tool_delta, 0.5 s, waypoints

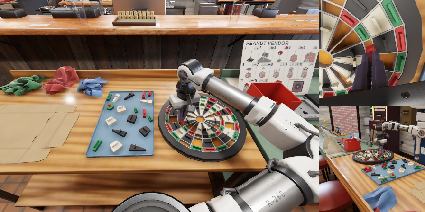R 98 455 404, 0 100 0, -96 0 -29, 4. Base. Camera 526, 0 69 72, 100 0 0

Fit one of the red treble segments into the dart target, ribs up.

R501496510500500494496
